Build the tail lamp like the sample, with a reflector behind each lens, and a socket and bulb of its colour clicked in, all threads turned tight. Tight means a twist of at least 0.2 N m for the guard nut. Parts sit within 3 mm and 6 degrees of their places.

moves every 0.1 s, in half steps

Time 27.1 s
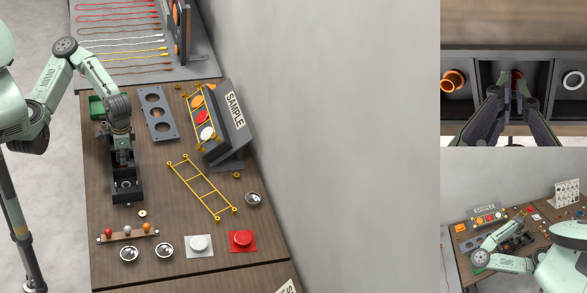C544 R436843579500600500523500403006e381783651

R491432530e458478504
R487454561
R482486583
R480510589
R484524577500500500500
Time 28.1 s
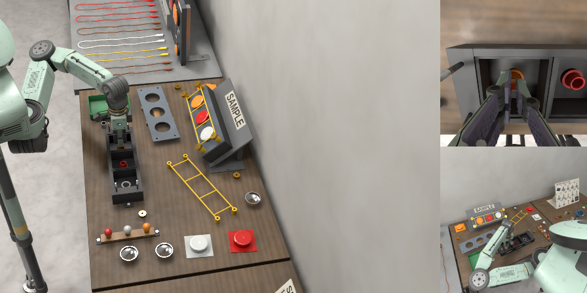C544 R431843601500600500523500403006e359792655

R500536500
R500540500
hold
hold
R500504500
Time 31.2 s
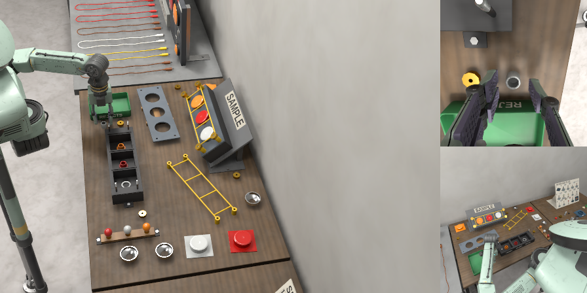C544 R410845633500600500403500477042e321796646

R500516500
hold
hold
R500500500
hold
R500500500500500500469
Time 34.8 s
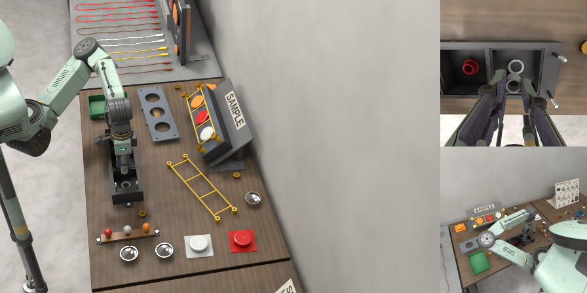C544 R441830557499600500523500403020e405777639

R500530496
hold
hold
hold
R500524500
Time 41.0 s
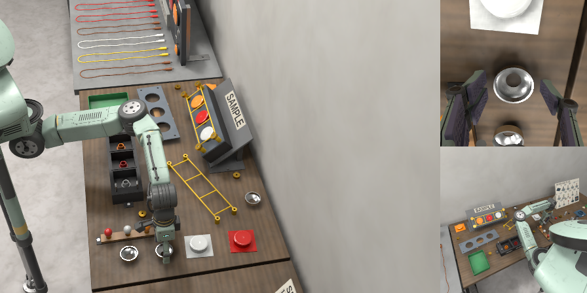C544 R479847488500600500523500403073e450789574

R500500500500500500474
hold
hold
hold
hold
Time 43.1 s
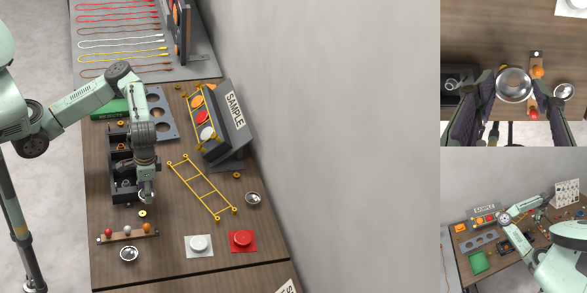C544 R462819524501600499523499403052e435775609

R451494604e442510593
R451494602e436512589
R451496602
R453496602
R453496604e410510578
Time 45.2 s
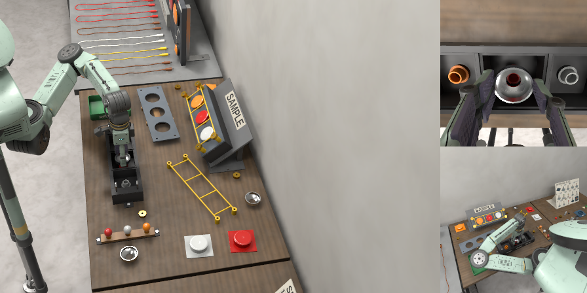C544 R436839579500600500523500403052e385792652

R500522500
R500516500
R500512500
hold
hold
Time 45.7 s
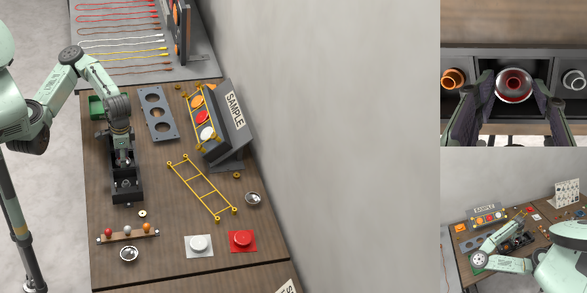C544 R436843579500600500523500403052e385794653

hold
R500500500500502500510
R500500500500502500504
hold
hold
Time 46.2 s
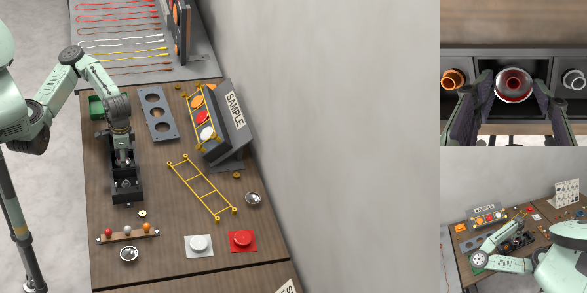C544 R436843579500600500522500402055e385794653

R500484500
R500458500
R500432492e506460490
R501414476e517444483
R500420450500500500488
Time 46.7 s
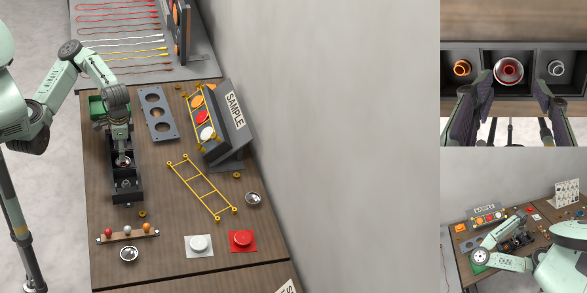C544 R436828576500600500522500403056e387786651

R498440424
R498462406
R499480396
R499494394e587468436
R499500394e595484429
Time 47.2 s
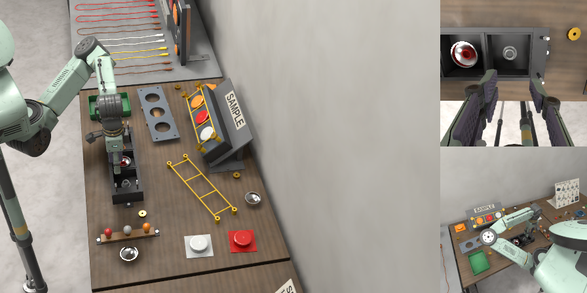C544 R436821550500600501522501402044e406773637

R497502396e599502423
R497500394e596506415
R497502394e582498410
R499502394e580506402
R499504392e571506399
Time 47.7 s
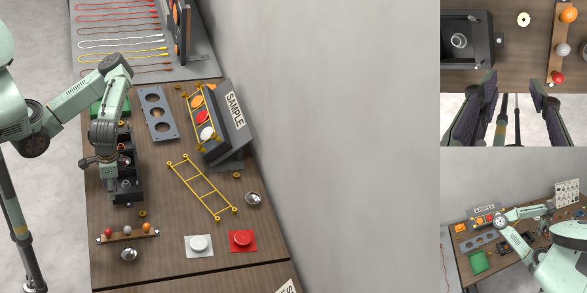C544 R435821522500600501522501402044e430772614

R499512394e557502399
R497526402e556524403
R498542416e548536416
R499554442
R501556472
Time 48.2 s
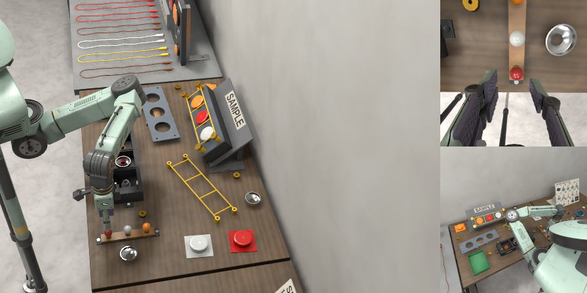C544 R435831501500600501522501403044e443778591

R500542492
R500520500
hold
hold
hold
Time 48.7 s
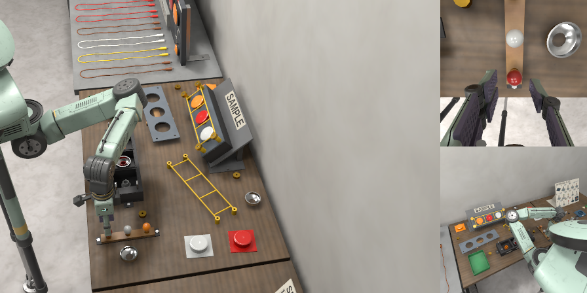C544 R435835501500600500522500403044e444780590

R500522498
R500540498
R500538498
R502520500
R500508500
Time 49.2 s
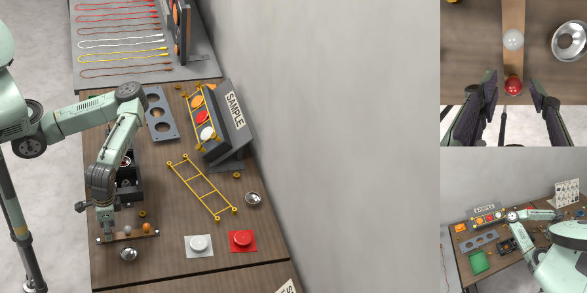C544 R435842500500600500522500402044e446783590

hold
hold
hold
R500500500500498500470
hold
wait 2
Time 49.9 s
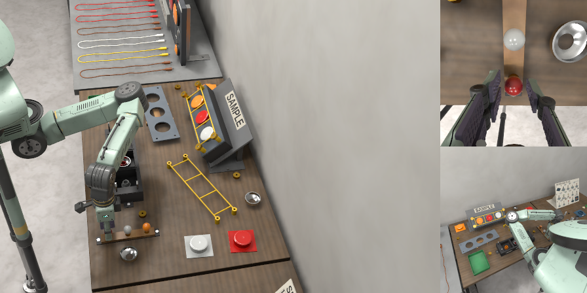C544 R435842500500600500523500403032e446783590

hold
hold
hold
hold
hold
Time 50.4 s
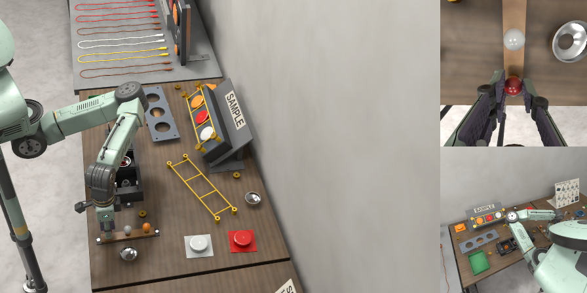C544 R435842500500600500523500403023e446783590

hold
R500484500
R500456500
R500426506e486462503
R501406516
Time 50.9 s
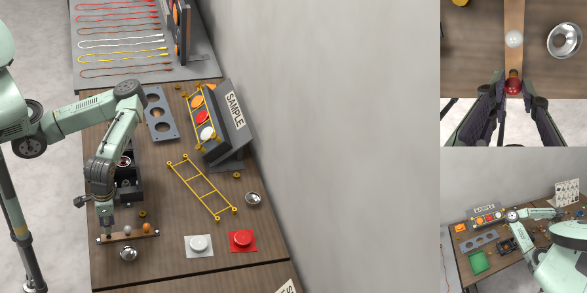C544 R435834501500600500523500403022e444780591

R502406536
R503422564
R502446588
R501468604
R501484612
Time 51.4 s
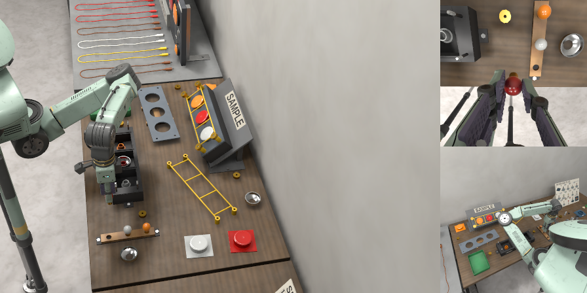C544 R435816518501600499523499403022e436776607

R503494612e447522599
R503498612e425502600
R501498612e414500596
R501498614e400498595
R503498612e402506583
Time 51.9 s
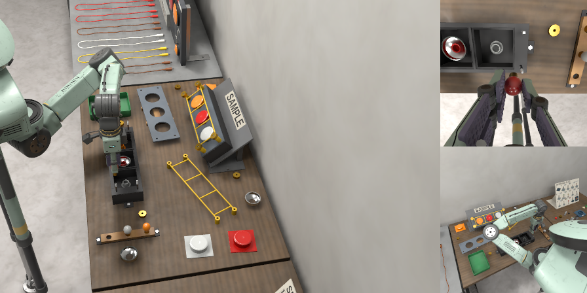C544 R435814548500600499523499403022e416779633

R503502612e395504573
R501508610e387500565
R501524604e386500555
R502546590e396500541
R503560562e429512527
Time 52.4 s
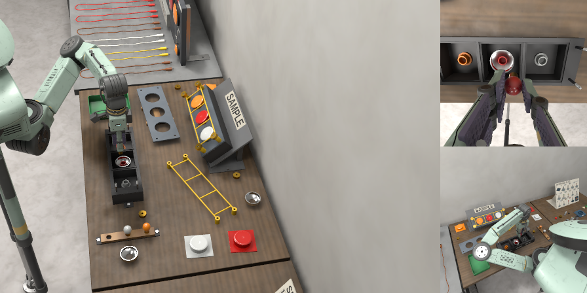C544 R436819575500600500523500403022e388780648

R500560532e465522518
R500544510
R500522502
hold
hold
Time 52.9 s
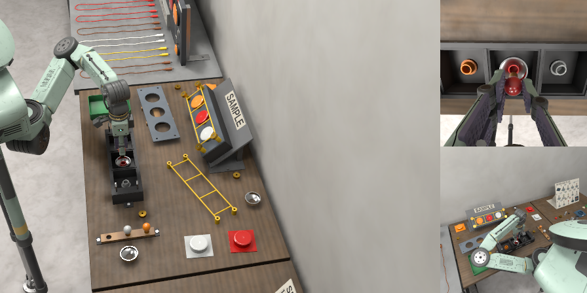C544 R436828579500600500523500403022e384784651

hold
R500522500
R500542500
R500544500
R500530500
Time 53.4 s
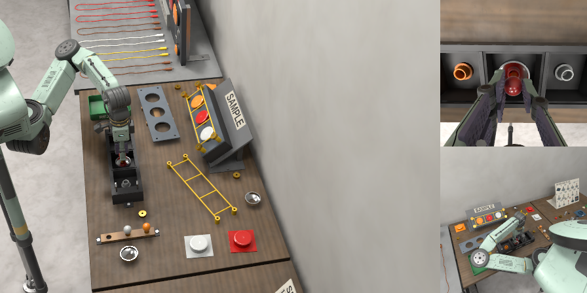C544 R436835579500600500523500403022e384787652

R500526500
R500526500
R500524500
R500524500
R500526500
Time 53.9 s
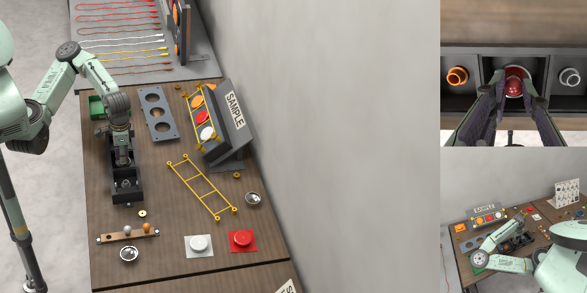C544 R436840579501600500523500403022e384789652

R500532500
R500532500
hold
hold
hold
R498514500
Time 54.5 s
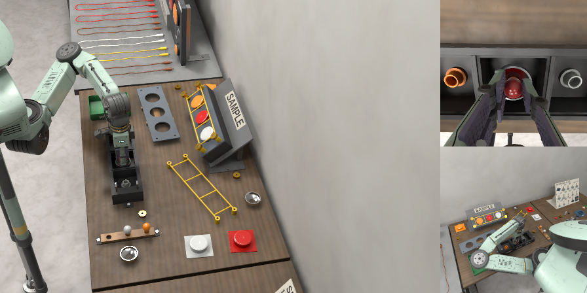C544 R436841579501600500523500403022e384790652

R498506500
R498502500
R498498500
R498496500
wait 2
R498496500500502502513
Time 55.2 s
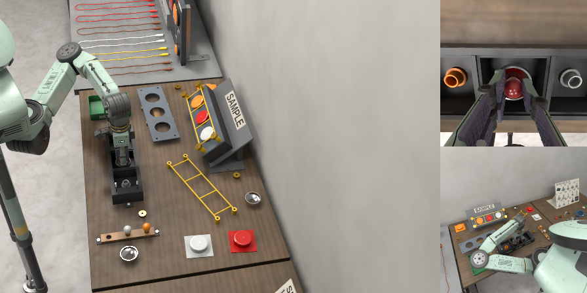C544 R436841579501600500523500403022e384790652

hold
R500498500500500500500
hold
hold
hold
R500484500e496486498
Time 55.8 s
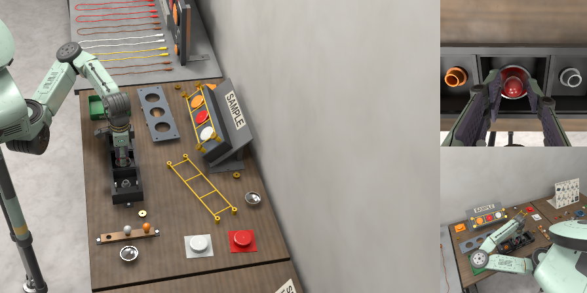C544 R436841579500600500523500403035e384790652

R500454500e496472494
R503430486e511458485
R508422460500504500500e539450474
R513434429500514500538e566448461
R516456405500528502500
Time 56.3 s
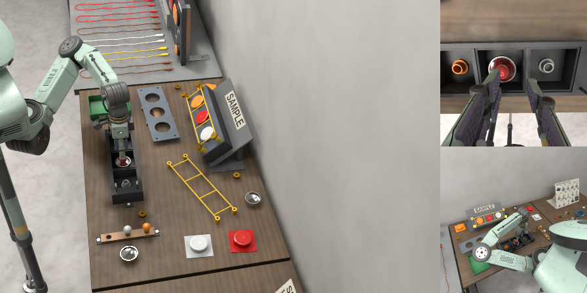C544 R437825571501600500519500402037e391779647

R519480391500538502500
R521496389498542500500
R521502387498544498500
R519502389498542500500e592486418
R519502391500542500500e584486412
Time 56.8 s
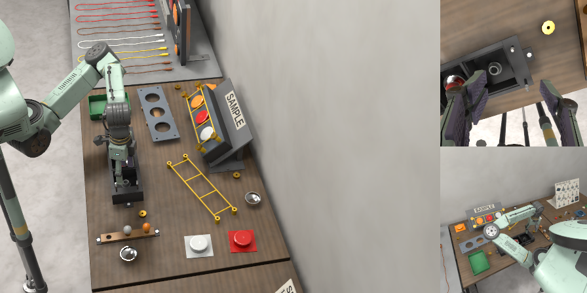C544 R443822543500600500482500402073e418774628

R519504389498542498500e580492406
R519504387498544498500e576500402
R521504389498542500500e567504399
R521504387498542500500e559506395
R521506389498542498500e551510395
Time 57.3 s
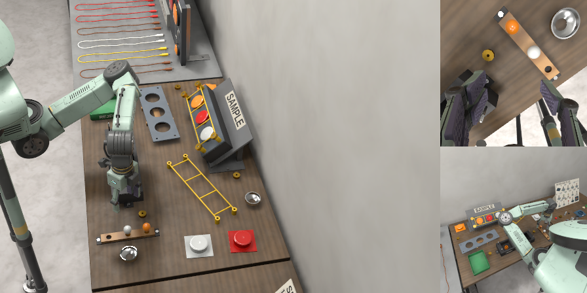C544 R448823513499600500446500416073e437773602

R519512393498540498500e543514398
R519524393498534498500e537518398
R518546405498522498500e530526411
R515568427500510498500e523532435
R510576453e518536459
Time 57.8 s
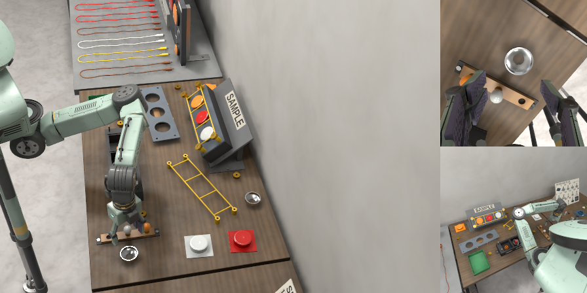C544 R452832488500600501427500432073e447778577

R505568482498500500500e511532487
R502548498
R502524502
hold
hold
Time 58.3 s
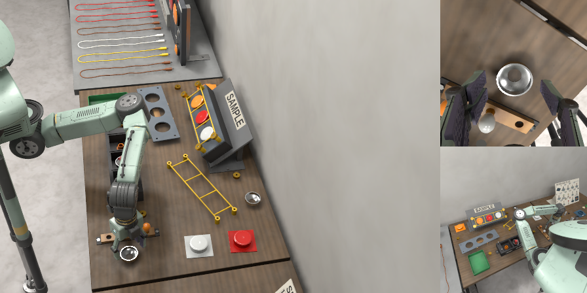C544 R453842485500600500427500432073e448783575

hold
R500512498
R498522498
R498522498
R500516500
hold
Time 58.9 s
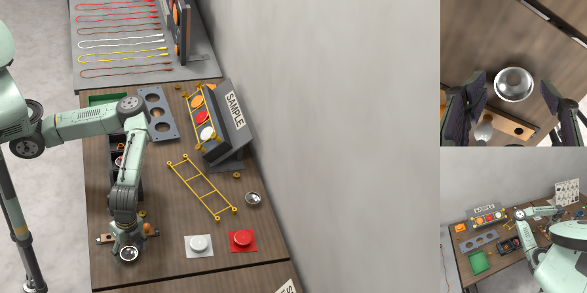C544 R453846485500600500427500432073e449786575

hold
hold
R500500500500500500474
hold
hold
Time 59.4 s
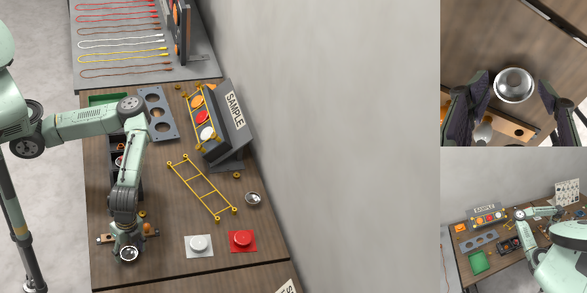C544 R453847485500600500427500432063e449786575

hold
hold
hold
hold
hold
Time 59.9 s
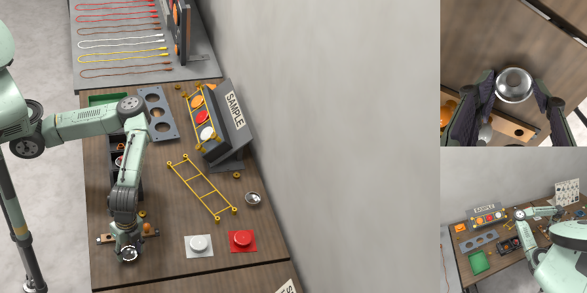C544 R453847485500600500427500432052e449786575

R500484500
R500458500
R500432508e488462507
R497416522
R494412542500490500500
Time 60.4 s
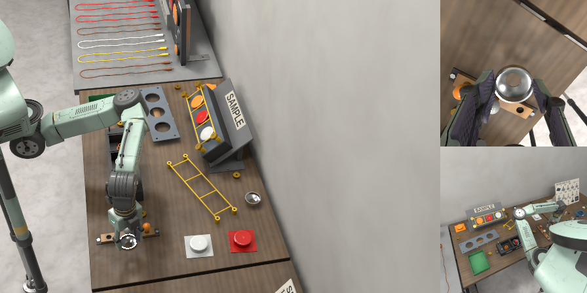C544 R452832488500600500427500431052e447779577

R489426567500476500500
R486448587502462500500
R485466597502454502500e476498589
R483478603502448502500e472506595
R485486607500446502500e459500602
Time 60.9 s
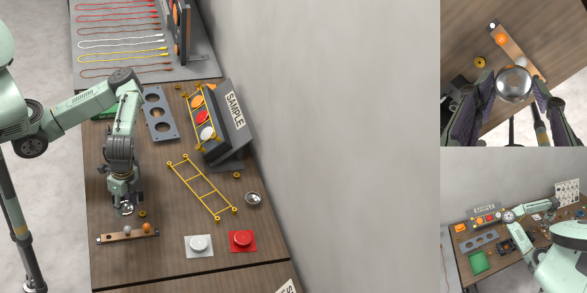C544 R448820511501600499458500409052e440775598

R485488605502448502500
R483488605502448502500
R483490605502446502500
R483492607502446500500
R483502605500450500500e418500588
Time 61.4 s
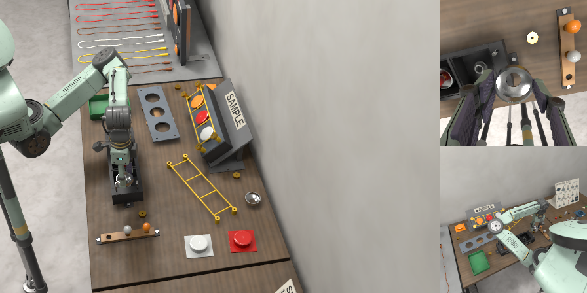C544 R444818539501600500504500400052e424773623

R485518603500456502500
R486540587500468502500
R491564564
R494572538
R497564518
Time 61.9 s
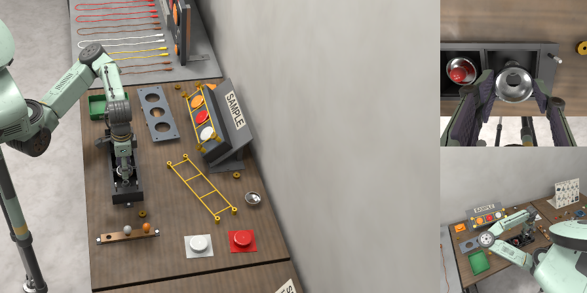C544 R441831556500600499523499403052e408781640

R498544504
R500520500
hold
hold
R500506500
R500514500
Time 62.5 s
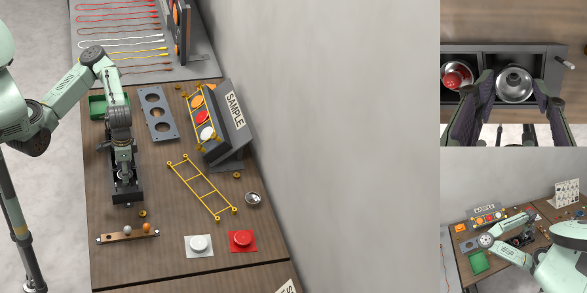C544 R441836557500600500522500403052e408784641

R500522498
R500524500e502504498
R500524500e500502500
R500522500
R500516500
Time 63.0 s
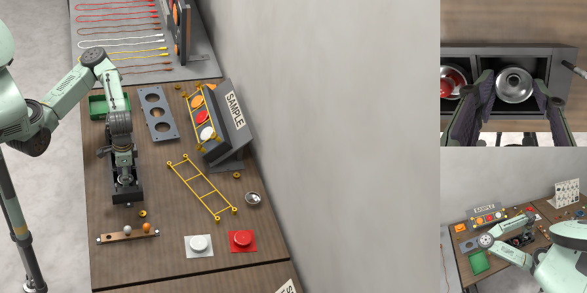C544 R441842556500600500522500403052e409786641

R500512500
hold
R500502500
hold
hold
R500500500500500500510
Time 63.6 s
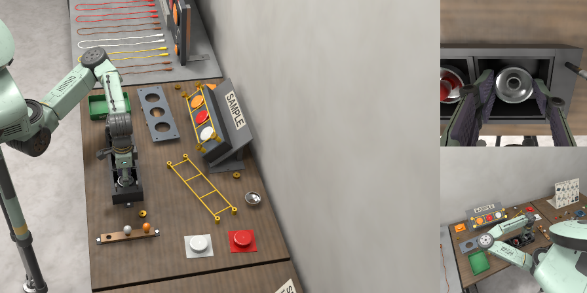C544 R441843556500600500522500403052e409787641

R500500500500500500504
hold
hold
R500486502
R500460502
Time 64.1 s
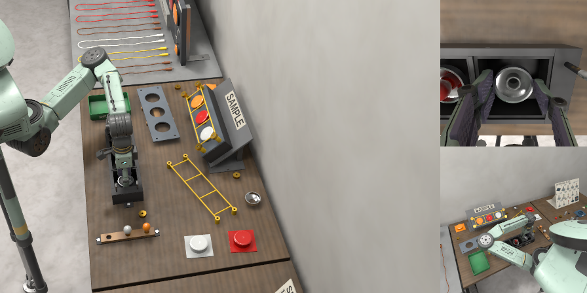C544 R441843556500600500522500403055e409787641

R500432494
R501412484
R506418462502500500488
R511434435e545444442
R514458411e557448427
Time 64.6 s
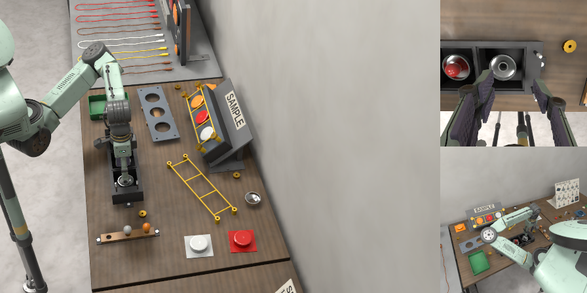C544 R442824549501600500523500403051e414776633

R515480401e574478418
R515496399e582506416
R517506397
R515514397
R515516399e560510409
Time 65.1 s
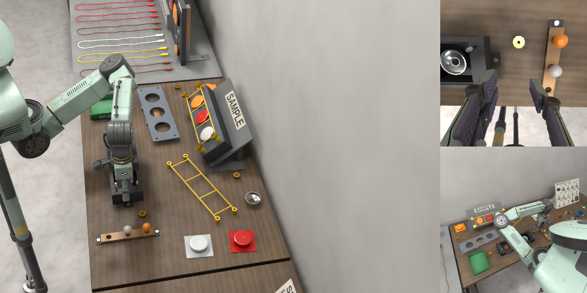C544 R446822522500600501523501403045e432773610

R516526405e560532413
R514540415498500500500
R509550438
R504552468
R502540490
